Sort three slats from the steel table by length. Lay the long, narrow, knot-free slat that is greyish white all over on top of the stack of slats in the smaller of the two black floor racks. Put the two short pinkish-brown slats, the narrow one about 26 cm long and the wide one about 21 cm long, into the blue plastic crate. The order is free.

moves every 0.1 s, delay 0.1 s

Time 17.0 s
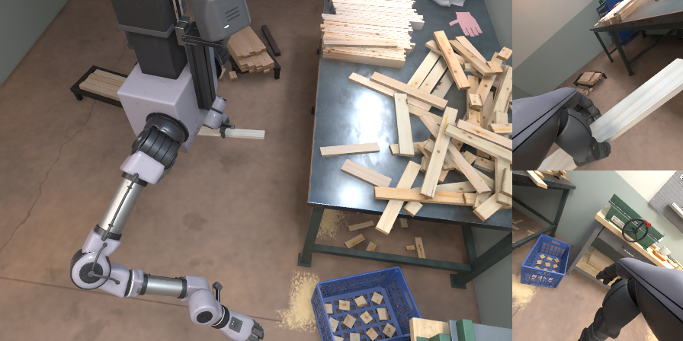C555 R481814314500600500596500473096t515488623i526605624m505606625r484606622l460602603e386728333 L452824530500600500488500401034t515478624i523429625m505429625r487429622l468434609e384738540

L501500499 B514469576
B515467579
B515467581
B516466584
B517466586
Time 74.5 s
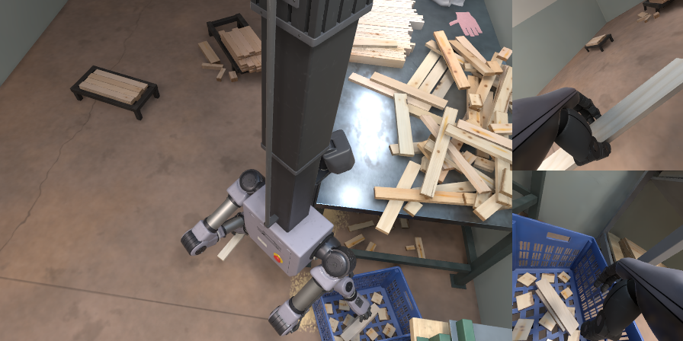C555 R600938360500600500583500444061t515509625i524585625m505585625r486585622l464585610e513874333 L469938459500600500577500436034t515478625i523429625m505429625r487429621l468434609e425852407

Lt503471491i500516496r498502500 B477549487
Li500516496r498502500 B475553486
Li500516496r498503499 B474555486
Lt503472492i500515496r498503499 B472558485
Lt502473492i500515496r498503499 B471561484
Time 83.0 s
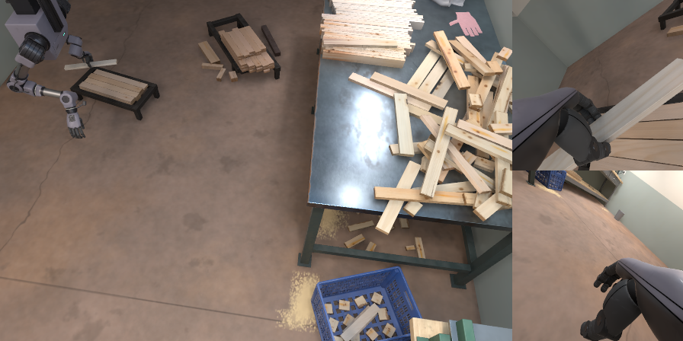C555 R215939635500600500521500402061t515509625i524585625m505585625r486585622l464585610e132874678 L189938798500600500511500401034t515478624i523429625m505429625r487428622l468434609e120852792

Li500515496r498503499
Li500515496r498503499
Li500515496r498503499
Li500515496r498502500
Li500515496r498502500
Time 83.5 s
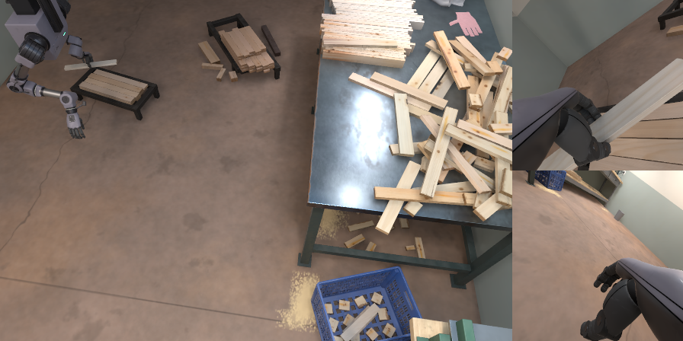C555 R216938634500600500521500402061t515509625i524585625m505585625r486585622l464585610e132874678 L189938797500600500511500401034t515478624i523429625m505429625r487429621l468434609e120852792

Li500515496r498502500
Li500515496r498503500
Li500515496r498503499
Li500515496r498503499
L507511501500505500500i500515496r498503499
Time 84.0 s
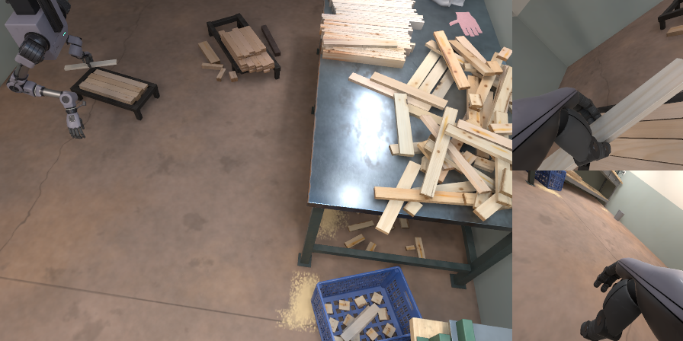C555 R216938634500600500521500402061t515509625i524585625m505585625r486585622l464585610e132874678 L189938797500600500511500401034t515478624i523429625m505429625r487429622l468434609e120852792

L517526500500511500500i500515496r498502500
L525538499500515500500i500515496r498502500
L528544499500517500500i500515496r498502500
L528545500500518500500i500515496r498503499
L528546500500518500500i500515496r498503499
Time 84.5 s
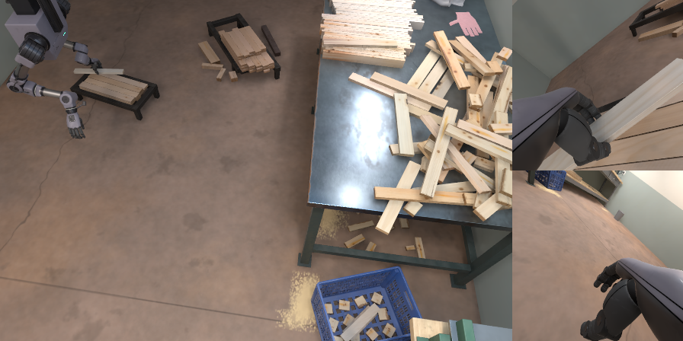C555 R216938634500600500521500402061t515509625i524585625m505585625r486585622l464585610e132874678 L200955797500600500488500401034t515478624i523429625m505429625r487428622l468434609e126862790

L528545500500517500500i500515496r498503500
L528545500500517500500i500515496r498502500
L521540500500512500500i500515496r498502500
L512533500500506499500i500515496r498503499
L503523500500502499500i500515496r498503499
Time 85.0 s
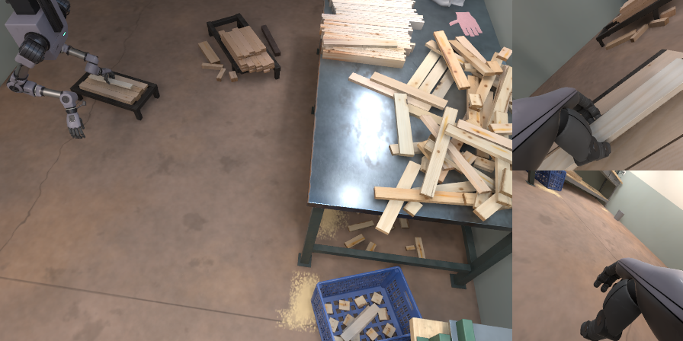C555 R216938635500600500521500402061t515509625i524585625m505585625r486585622l464585610e132874678 L213979797500600500461500408034t515478624i523429625m505429625r487428622l468434609e140877789

L499516500i500515496r498503499
L499508500i500515496r498502500
L500503500t502471491i499516496m500509497r500503499
hold
Li499516496r500504499
Lt503473492i499515496m500508498r500503500
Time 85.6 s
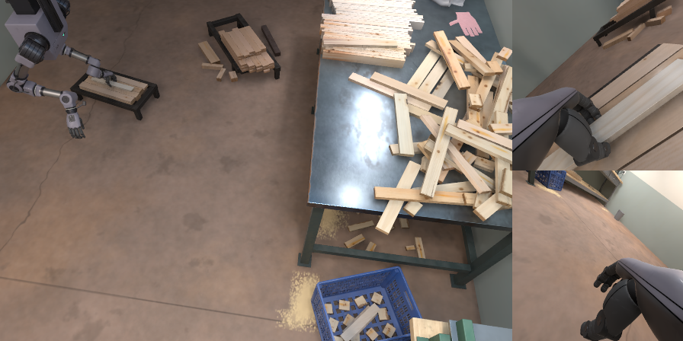C555 R215939635500600500521500402061t515509625i524585625m505585625r486585622l464585610e132874678 L213984797500600500460500408034t515478624i523429625m505429625r487429621l468434609e144880788

L499502500t501488498i499507499m500504499r500501500
L500500500t500501500i500499500m500499500r500499500
Ll500499500
L499499500i500499500r500499500
Lt500501500i500499500m500499500r500499500l500498500
Lt500501500i500498500m500498500r500498500l499497500
L500494500t500506500i501495500m500494500r500495500l499493500
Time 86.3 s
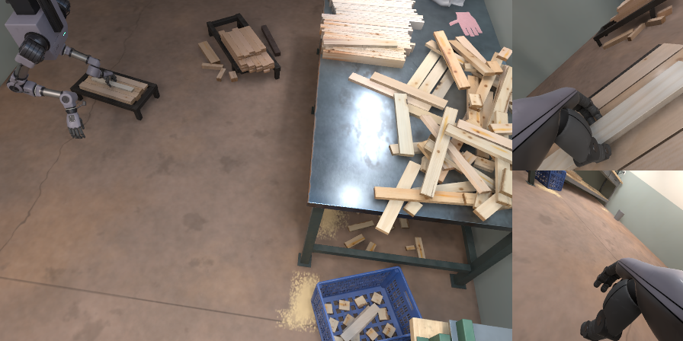C555 R215938635500600500521500402061t515509625i524585625m505585625r486585622l464585610e132874678 L213984797500600500460500408039t515481625i523427626m505427626r487427622l468433609e143880788

L500488500t500507500i501492500m500492500r499491500l497488501
L500479500t500507500m500493500
L500470500t500503500l499493500
L500461500r500499500l499496500
L500454500
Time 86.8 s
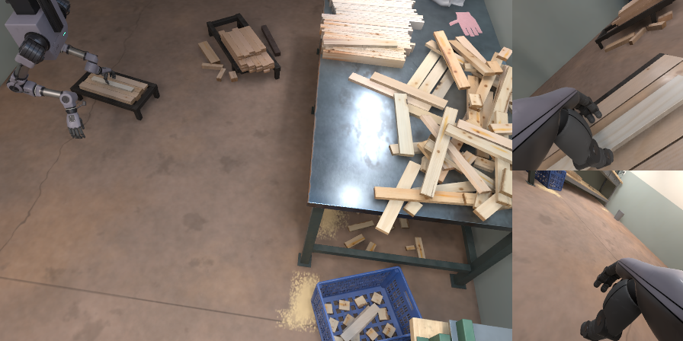C555 R215939635500600500521500402061t515509625i524585625m505585625r486585622l464585610e132874678 L213973797500600500460500408055t514488625i524419626m505418626r486418622l465420610e139876790

L500453500
L500454500
L500469500
L500487500
hold
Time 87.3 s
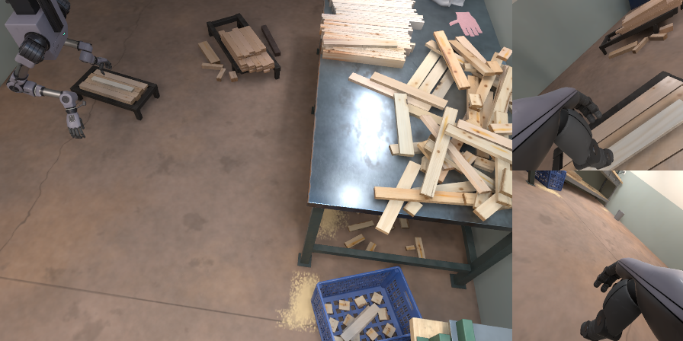C555 R215939635500600500521500402061t515509625i524585625m505585625r486585622l464585610e132874678 L213952797500600500460500408055t514488625i524419626m505418626r486418622l464417610e131867795

hold
hold
hold
hold
hold
